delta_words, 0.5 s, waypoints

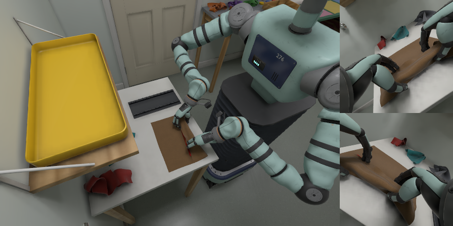R 81 692 439, 12 96 -26, -92 0 -40, 20, tips 13 22 104, 18 55 105, 4 56 105. L 130 683 344, -19 95 23, 91 9 40, 44, tips 13 -11 104, 18 -68 105, 3 -68 105. Base. Camera 709, 2 80 59, 100 -3 0

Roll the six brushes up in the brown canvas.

R right 0 close 1t500501500i500500500m500500499 L left 13 down 6 near 6 tipaway 0 close 1t500500500i500500500m500500500
